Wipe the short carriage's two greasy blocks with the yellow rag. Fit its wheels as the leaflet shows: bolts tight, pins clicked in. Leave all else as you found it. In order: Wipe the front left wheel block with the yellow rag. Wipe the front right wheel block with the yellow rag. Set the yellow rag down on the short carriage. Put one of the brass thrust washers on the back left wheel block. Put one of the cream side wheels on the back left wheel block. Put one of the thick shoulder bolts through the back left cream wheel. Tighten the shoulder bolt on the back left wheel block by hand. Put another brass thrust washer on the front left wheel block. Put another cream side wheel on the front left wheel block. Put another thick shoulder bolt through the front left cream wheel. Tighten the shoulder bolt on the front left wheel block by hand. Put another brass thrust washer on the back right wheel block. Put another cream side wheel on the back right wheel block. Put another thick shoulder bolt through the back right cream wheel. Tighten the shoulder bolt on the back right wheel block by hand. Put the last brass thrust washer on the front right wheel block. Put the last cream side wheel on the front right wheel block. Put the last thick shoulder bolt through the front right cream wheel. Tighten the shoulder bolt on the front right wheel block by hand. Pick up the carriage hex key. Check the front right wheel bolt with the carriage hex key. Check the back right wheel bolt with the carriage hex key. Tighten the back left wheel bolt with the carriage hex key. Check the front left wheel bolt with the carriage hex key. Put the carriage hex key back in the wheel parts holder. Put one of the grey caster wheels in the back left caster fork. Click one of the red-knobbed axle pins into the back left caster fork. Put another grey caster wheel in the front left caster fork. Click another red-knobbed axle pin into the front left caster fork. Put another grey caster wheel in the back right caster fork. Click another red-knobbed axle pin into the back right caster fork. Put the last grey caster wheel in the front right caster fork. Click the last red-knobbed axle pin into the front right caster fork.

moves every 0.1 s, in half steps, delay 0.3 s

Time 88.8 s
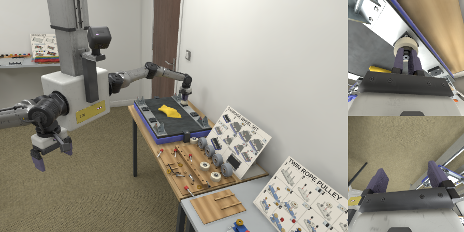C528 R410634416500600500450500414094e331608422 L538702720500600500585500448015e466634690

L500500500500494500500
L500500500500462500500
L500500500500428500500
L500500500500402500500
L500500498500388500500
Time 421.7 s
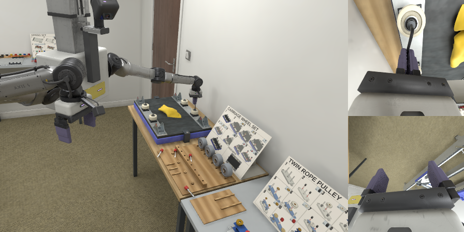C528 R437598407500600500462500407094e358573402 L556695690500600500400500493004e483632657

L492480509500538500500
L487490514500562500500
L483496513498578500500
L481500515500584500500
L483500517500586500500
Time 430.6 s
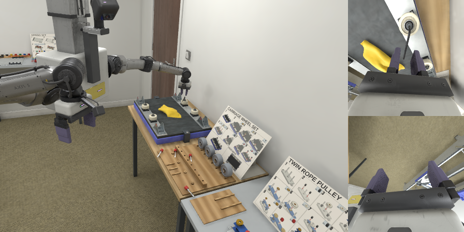C528 R437598407500600500463500407094e358574402 L535685709502600508597500475027e459620681

L499500496 B497503498
L499500496500498500500 B496504498
L498500498 B496504497
L499498496 B495504497
L499500492 B495505496
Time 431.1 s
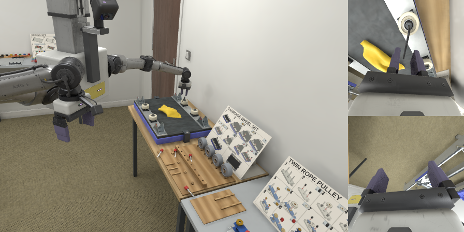C528 R436598408500600500462500408094e357574404 L536685709502600508597500474027e458619683

L495500493500498500500 B494506496
L499498494 B493506496
L497500491500498500500 B493507496
L497502491500498500500 B493507495
L499498492 B492507495
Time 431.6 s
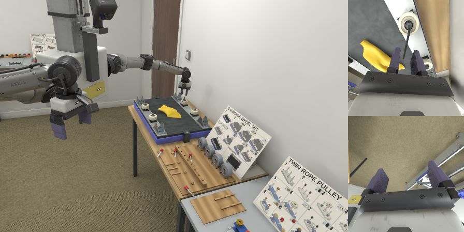C528 R432598411500600500461500408094e353574407 L535685709502600508597500475027e458618686

L496500491500498500500 B492508494
L496500489 B491509494
L500498490500496500500 B490509494
L498500489 B490509494
L496502489500498500500 B490509494
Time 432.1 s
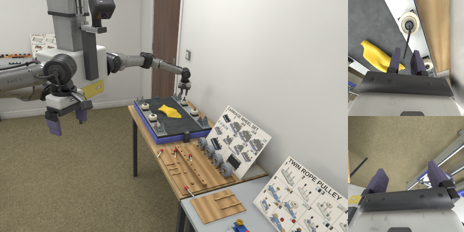C528 R427598416500600500459500409094e349574413 L535685709502600509597500475027e457615690

L498500487500498500500 B490509493
L498500487500496500500 B489510493
L498500487 B489510493
L498500489500498500500 B488510493
L498500487500498500500 B488510492
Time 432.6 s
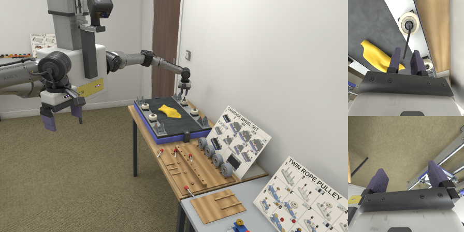C528 R420598421500600500457500410094e342574421 L535685709502600509597500475027e457613696

L499500486500496500500 B488511492
L500498488 B487511492
L498498487498496500500 B487511492
L496502487 B487511492
L501500486500496500500 B487511492
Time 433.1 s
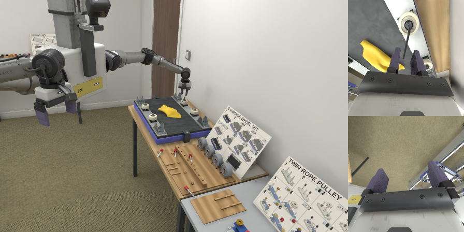C528 R413598428500600500454500411094e335574430 L536685708502600509597500475027e458611702

L499500486 B486511492
L498500487500498500500 B486511492
L498502487500496500500 B486511491
L501500486 B486510491
L501500486500496500500 B486510492
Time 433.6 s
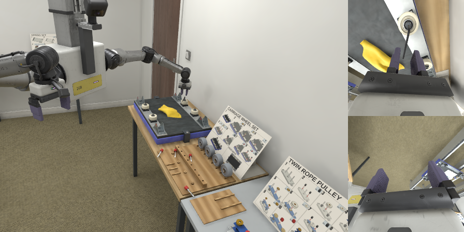C528 R406598435500600500452500412094e327574439 L536685708502600508597500475027e458609708

L500500488 B486511492
L502498488500498500500 B486511492
L500498488500496500500 B486510492
L501502486 B486510492
L501502486500498500500 B486510492
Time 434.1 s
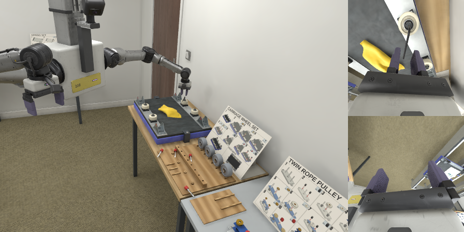C528 R396598443500600500449500414094e319574450 L536685709502600509597500475027e458611713

L502500488500496500500 B487510492
L500500488 B487510492
L502500488500498500500 B487509492
L500500488500498500500 B487508492
L502500488500496500500 B487508493
